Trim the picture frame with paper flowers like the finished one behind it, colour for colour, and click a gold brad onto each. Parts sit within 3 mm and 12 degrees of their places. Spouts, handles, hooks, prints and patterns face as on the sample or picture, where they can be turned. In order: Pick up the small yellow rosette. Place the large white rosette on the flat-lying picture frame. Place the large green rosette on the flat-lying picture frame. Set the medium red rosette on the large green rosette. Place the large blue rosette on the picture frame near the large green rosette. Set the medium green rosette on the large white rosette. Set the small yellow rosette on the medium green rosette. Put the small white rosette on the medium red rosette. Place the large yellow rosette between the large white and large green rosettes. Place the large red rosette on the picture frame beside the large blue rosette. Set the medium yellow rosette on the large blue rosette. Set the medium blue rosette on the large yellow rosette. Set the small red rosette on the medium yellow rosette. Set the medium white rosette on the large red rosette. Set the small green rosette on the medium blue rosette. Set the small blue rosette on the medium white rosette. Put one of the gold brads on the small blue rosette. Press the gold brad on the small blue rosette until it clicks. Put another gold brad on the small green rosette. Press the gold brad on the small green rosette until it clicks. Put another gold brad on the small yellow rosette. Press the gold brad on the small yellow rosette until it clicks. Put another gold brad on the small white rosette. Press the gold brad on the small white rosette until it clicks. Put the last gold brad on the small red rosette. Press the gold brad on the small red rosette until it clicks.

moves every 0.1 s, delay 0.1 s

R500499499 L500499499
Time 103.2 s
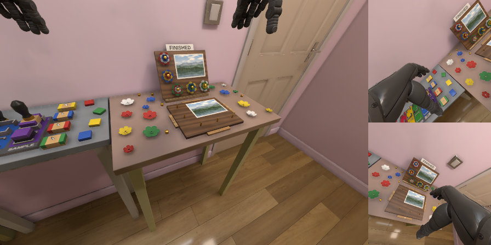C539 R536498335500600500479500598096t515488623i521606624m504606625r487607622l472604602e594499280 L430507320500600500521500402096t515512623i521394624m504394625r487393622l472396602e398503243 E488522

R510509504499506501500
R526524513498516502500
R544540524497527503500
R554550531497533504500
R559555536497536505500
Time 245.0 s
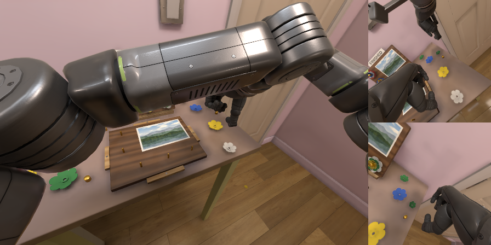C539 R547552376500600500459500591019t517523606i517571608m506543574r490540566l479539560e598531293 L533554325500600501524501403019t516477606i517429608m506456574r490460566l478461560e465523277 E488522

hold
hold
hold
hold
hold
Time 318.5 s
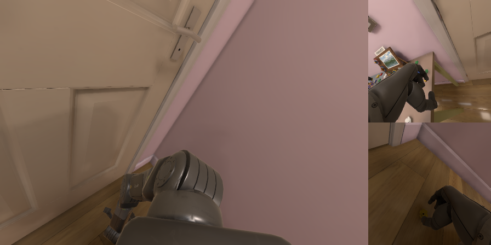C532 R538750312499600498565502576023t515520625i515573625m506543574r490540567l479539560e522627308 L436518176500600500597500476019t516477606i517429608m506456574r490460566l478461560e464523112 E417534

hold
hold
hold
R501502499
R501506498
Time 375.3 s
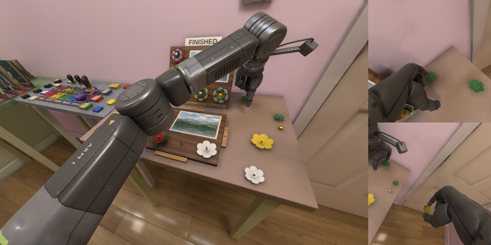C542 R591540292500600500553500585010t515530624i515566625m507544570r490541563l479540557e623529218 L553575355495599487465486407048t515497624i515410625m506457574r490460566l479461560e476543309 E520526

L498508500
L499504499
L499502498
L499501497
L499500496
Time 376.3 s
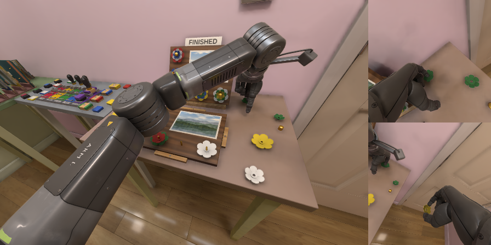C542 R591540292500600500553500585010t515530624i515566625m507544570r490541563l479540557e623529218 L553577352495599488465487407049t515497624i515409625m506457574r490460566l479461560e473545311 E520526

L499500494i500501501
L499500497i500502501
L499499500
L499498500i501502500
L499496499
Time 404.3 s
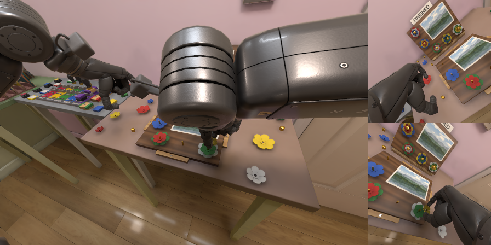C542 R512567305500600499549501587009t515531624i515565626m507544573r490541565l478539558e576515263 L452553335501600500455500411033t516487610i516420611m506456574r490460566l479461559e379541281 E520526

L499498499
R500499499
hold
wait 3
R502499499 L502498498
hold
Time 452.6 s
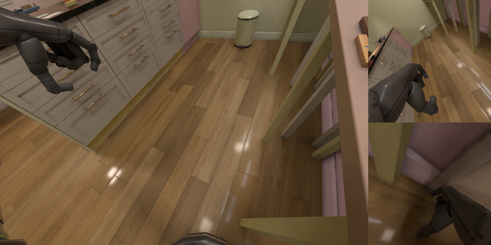C553 R588745176491599507579511439072t515488623i516605623m507544574r490541566l479539559e583619182 L441534306500600500459500409033t516487610i516420611m506456574r490460566l479461559e379542271 E520526

R504500497500499500500
hold
R500499500
hold
hold
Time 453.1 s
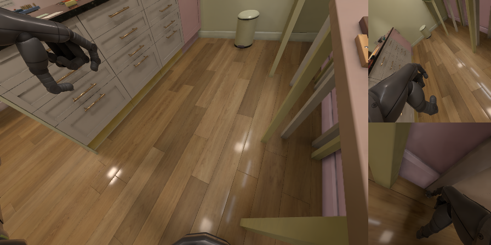C553 R590745174491599507579511440072t515488623i516605623m507544574r490541566l479539559e584619182 L441534306500600500459500409033t516487610i516420611m506456574r490460566l479461559e379542271 E520526

hold
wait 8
R502503500
R505507501
R504509501
R503508500
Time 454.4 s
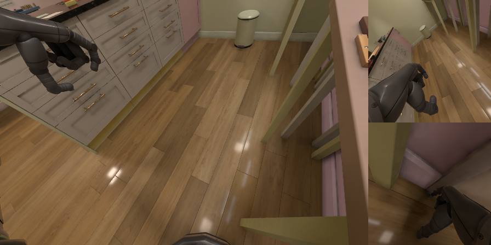C553 R591747175491599507579511440072t515488623i516605623m507544574r490541566l479539559e580621182 L441534306500600500459500409033t516487610i516420611m506456574r490460566l479461559e379542271 E520526

R501506500
R501504500
R500503500
R499503499
R500502499
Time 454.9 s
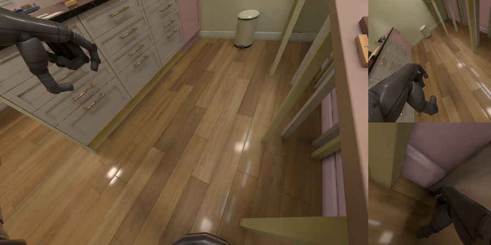C553 R592750175491599507579511440073t515488623i515606623m507544574r490541566l479539559e574623183 L441534306500600500459500409033t516487610i516420611m506456574r490460566l479461559e379542271 E520526

R499503500
hold
R497503501
R495503501
R492503502i500498501
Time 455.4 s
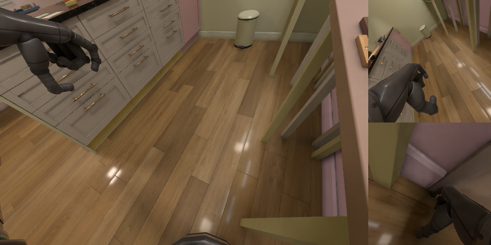C553 R592750175493600506580509440073t515488623i515608622m507544574r490541566l479539559e572624183 L441535306500600500459500409033t516487610i516420611m506456574r490460566l479461559e379542271 E520526

R489502504i500496501
R487502505502502502500i499492502
R485501507501503502500i499489503
R482501509501504502500i500487504e497500508
R480501511501506502500i500485505e496501509
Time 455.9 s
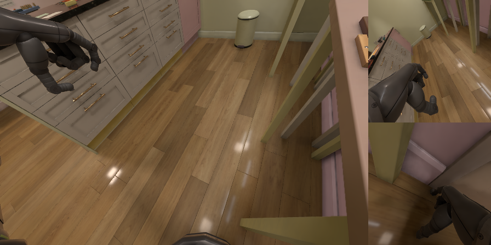C553 R586750177493600506578509438074t515488623i515609622m507544574r490541566l479539559e570624185 L441534306500600500459500409033t516487610i516420611m506456574r490460566l479461559e379542271 E520526

R479502511502506502500i500484505e495501508
R478502511502507502500i500484504
R477503511501506503500
R479503511501506503500i501487503
R480503511502505503500
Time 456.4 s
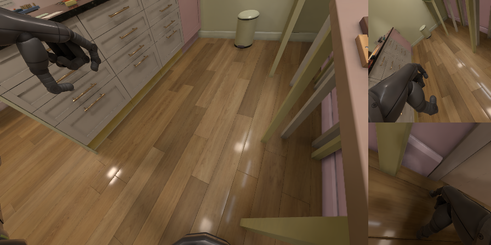C553 R578750182495600505571507430071t515488623i515602624m507544574r490541566l479539559e568625189 L441534306500600500459500409033t516487610i516420611m506456574r490460566l479461559e379542271 E520526

R483503509503505502500
R485503508503504503500
R487503507503503503500
R489503506502503503500
R491503505
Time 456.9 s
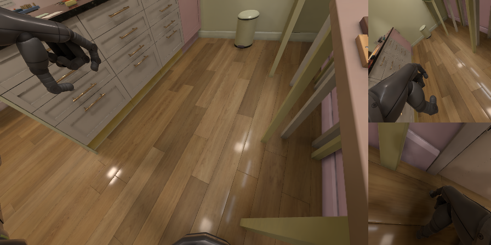C553 R572750184495600505566507425070t515488623i515602625m507544574r490541566l479539559e565625190 L441534306500600500459500409033t516487610i516420611m506456574r490460566l479461559e379542271 E520526

R494503504
R495503503
hold
hold
Ri502490502
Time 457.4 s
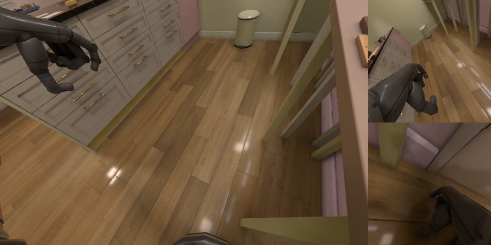C553 R571750185495600505566507425070t515488623i515601625m507544574r490541566l479539559e565625191 L441534306500600500459500409033t516487610i516420611m506456574r490460566l479461559e379542271 E520526

hold
hold
hold
hold
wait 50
R498502502
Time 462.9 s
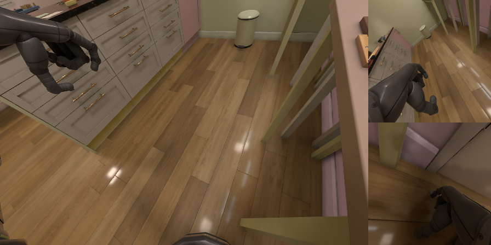C553 R571750185495600505565507425070t515488623i515601625m507544574r490541566l479539559e565625191 L441534306500600500459500409033t516487610i516420611m506456574r490460566l479461559e379542271 E520526

R498501502
R498501502503500502500
R499500502
Ri501492502
R500500501
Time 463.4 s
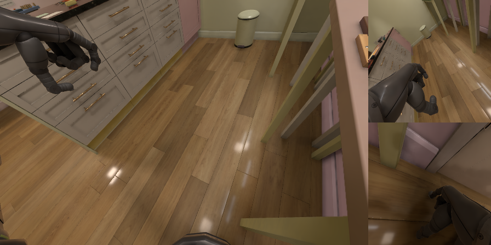C553 R571750185495600506565508425068t515488623i516597626m507544574r490541566l479539559e567625191 L441534306500600500459500409033t516487610i516420611m506456574r490460566l479461559e379542271 E520526

hold
R500499500
R500499500
R501498500
R501497500i500499500
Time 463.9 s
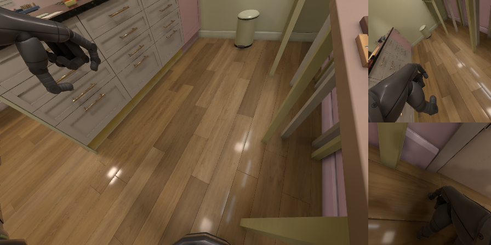C553 R571749185494600507565510425066t515487623i517592627m507544574r490541566l479539559e569624190 L441534306500600500459500409033t516487610i516420611m506456574r490460566l479461559e379542271 E520526

R501494499i499505499
R501492499t500509502i499502500
R502494499t500514502i499496499
R502498498t500517501i499491499
R501499496500500500500t499512500
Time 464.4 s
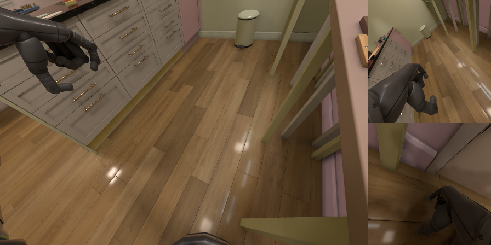C553 R571747185493599508565510425051t516501625i515589626m507544574r490541566l479539559e574623190 L441534306500600500459500409033t516487610i516420611m506456574r490460566l479461559e379542271 E520526

R502499494t500511500i500492500
R504498492499500499500t500512500i500489500
R505498490t500511500i500489500
R506498487499500499500t500509500i500496500
R507498485498499499500t500502500i500496500
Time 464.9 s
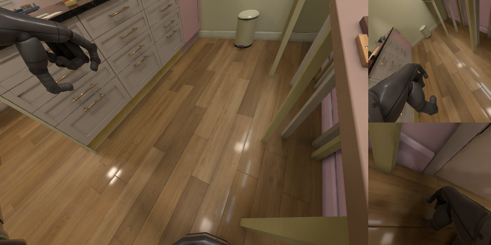C553 R574746180495600506565508425027t515517625i515576626m507544574r490541566l479539559e575622188 L441534306500600500459500409033t516487610i516420611m506456574r490460566l479461559e379542271 E520526

R506498484498499499500t500502500
R506498485499499498500t500500499i500496500
R506498486499500498500t500503499i500496499m500500499r500500499l500500499
R506498489499500499500t500501500i500500499m499500501r500500501l500500501
R505498491i500502500l500500501
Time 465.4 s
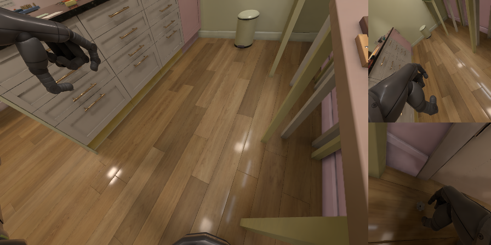C553 R577745173497600504566504425022t515520624i515571625m506544573r490541565l479539559e576622185 L441534306500600500459500409033t516487610i516420611m506456574r490460566l479461559e379542271 E520526

R503499493499500500500r500500501
R502499495
R501499497
hold
hold
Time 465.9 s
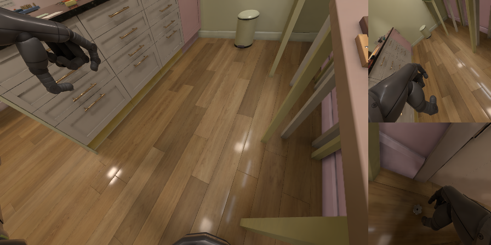C553 R578745171497600503566504425024t515520624i515574626m506544575r490541566l479539560e577622184 L441534306500600500459500409033t516487610i516420611m506456574r490460566l479461559e379542271 E520526

hold
hold
hold
hold
hold
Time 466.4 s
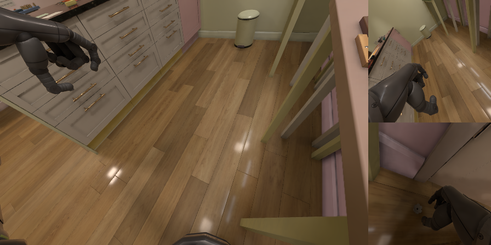C553 R578745171497600503566504425024t515520624i515574626m506544575r490541566l479539560e577622184 L441534306500600500459500409033t516487610i516420611m506456574r490460566l479461559e379542271 E520526

hold
hold
hold
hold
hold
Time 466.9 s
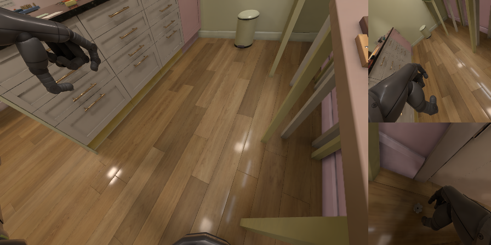C553 R578745171497600503566504425024t515520624i515574626m506544575r490541566l479539560e577622184 L441534306500600500459500409033t516487610i516420611m506456574r490460566l479461559e379542271 E520526

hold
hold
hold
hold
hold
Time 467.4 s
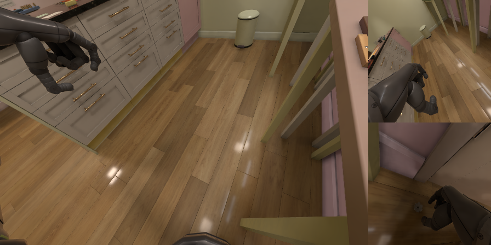C553 R578745171497600503566504425024t515520624i515574626m506544575r490541566l479539560e577622184 L441534306500600500459500409033t516487610i516420611m506456574r490460566l479461559e379542271 E520526

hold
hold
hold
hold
B503495500
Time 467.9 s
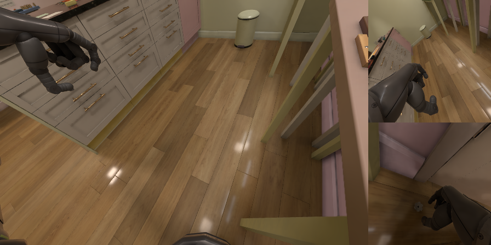C553 R578745171497600503566504425024t515520624i515574626m506544575r490541566l479539560e577622184 L441534306500600500459500409033t516487610i516420611m506456574r490460566l479461559e379542271 E520526

B510484500
B516475501
R500502500500500500500 B516474500
B510483500
hold
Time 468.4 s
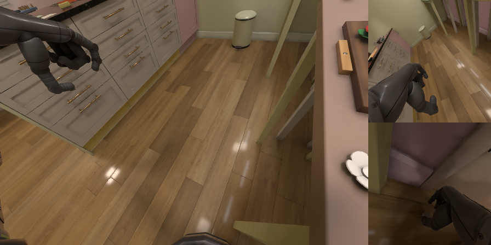C553 R582745173497600502567504426024t515520624i515574626m506544575r490541566l479539560e579622186 L445534308499600499460499409033t516487610i516420611m506456574r490460566l479461559e381542272 E520526

hold
hold
hold
hold
hold
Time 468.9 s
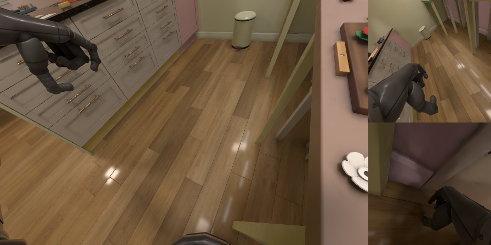C553 R581745173498600503567503426024t515520624i515574626m506544575r490541566l479539560e580622187 L444534307500600500460500408033t516487610i516420611m506456574r490460566l479461559e382542272 E520526

hold
hold
hold
hold
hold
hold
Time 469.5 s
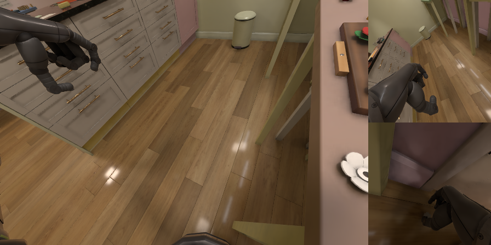C553 R581745173498600503567503426024t515520624i515574626m506544575r490541566l479539560e580622187 L443534307500600500460500408033t516487610i516420611m506456574r490460566l479461559e381542272 E520526

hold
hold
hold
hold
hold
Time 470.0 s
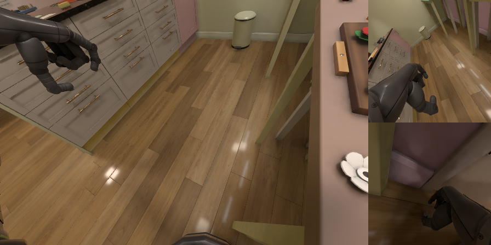C553 R581745173498600503567503426024t515520624i515574626m506544575r490541566l479539560e580622187 L443534307500600500460500408033t516487610i516420611m506456574r490460566l479461559e381542272 E520526

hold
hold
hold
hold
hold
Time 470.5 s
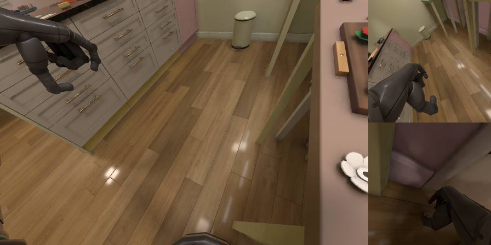C553 R581745173498600503567503426024t515520624i515574626m506544575r490541566l479539560e580622187 L443534307500600500460500408033t516487610i516420611m506456574r490460566l479461559e381542272 E520526

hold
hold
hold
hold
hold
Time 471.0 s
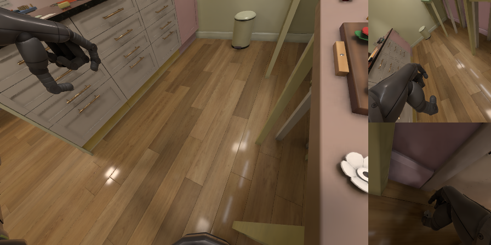C553 R581745173498600503567503426024t515520624i515574626m506544575r490541566l479539560e580622187 L443534307500600500460500408033t516487610i516420611m506456574r490460566l479461559e381542272 E520526

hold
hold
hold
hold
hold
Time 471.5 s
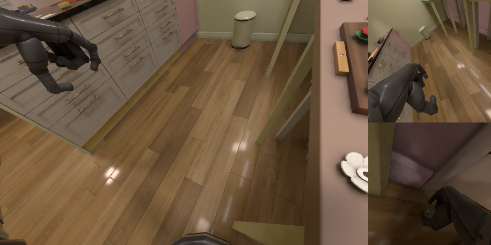C553 R581745173498600503567503426024t515520624i515574626m506544575r490541566l479539560e580622187 L443534307500600500460500408033t516487610i516420611m506456574r490460566l479461559e381542272 E520526

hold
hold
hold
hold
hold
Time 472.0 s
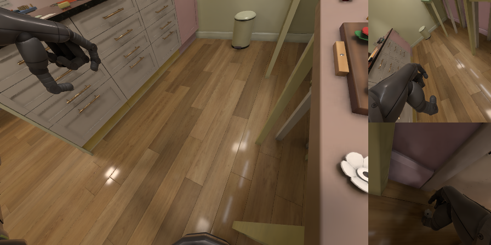C553 R581745173498600503567503426024t515520624i515574626m506544575r490541566l479539560e580622187 L443534307500600500460500408033t516487610i516420611m506456574r490460566l479461559e381542272 E520526

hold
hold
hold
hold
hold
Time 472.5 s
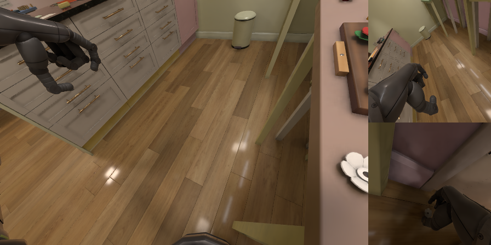C553 R581745173498600503567503426024t515520624i515574626m506544575r490541566l479539560e580622187 L443534307500600500460500408033t516487610i516420611m506456574r490460566l479461559e381542272 E520526

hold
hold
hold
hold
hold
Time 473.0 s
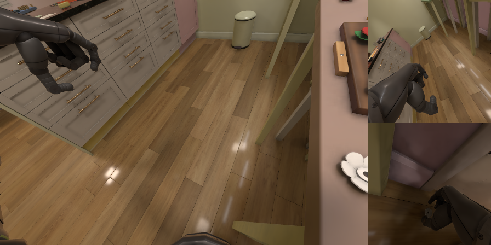C553 R581745173498600503567503426024t515520624i515574626m506544575r490541566l479539560e580622187 L443534307500600500460500408033t516487610i516420611m506456574r490460566l479461559e381542272 E520526

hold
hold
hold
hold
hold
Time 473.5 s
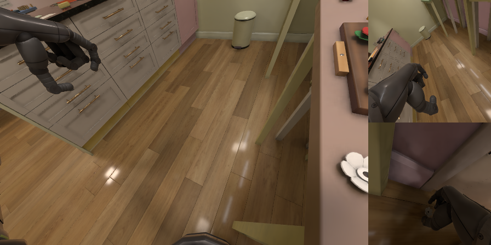C553 R581745173498600503567503426024t515520624i515574626m506544575r490541566l479539560e580622187 L443534307500600500460500408033t516487610i516420611m506456574r490460566l479461559e381542272 E520526

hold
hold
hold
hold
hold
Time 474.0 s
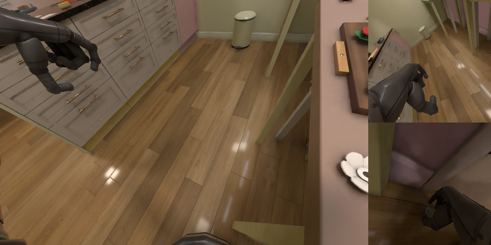C553 R581745173498600503567503426024t515520624i515574626m506544575r490541566l479539560e580622187 L443534307500600500460500408033t516487610i516420611m506456574r490460566l479461559e381542272 E520526

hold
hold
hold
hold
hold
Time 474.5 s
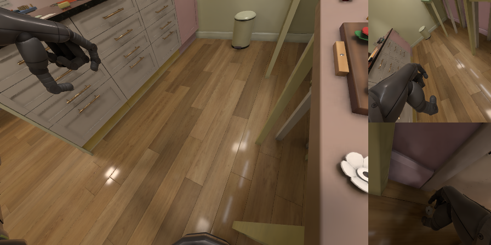C553 R581745173498600503567503426024t515520624i515574626m506544575r490541566l479539560e580622187 L443534307500600500460500408033t516487610i516420611m506456574r490460566l479461559e381542272 E520526

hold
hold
R499501496500503500500
R499502492500507500500
R499503489500509500500
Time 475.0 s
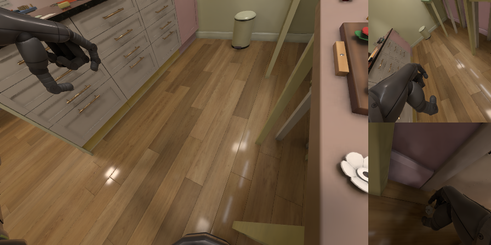C553 R581745172498600503565503424024t515520624i515574626m506544575r490541566l479539560e579622186 L443534307500600500460500408033t516487610i516420611m506456574r490460566l479461559e381542272 E520526

R500503489500510500500
R499504490500509500500
R500505491500508500500
R499505494500506500500
R499505496499504500500
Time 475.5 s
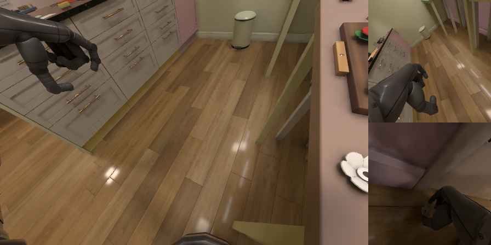C553 R580748167499600503552503415024t515520624i515574626m506544575r490541566l479539560e575623184 L443534307500600500460500408033t516487610i516420611m506456574r490460566l479461559e381542272 E520526

R500506498
R500506499t500503500i500497500
R500504499t500505500i500495500
R501502499t500505500i500495500
R501501499t500504500i500495500
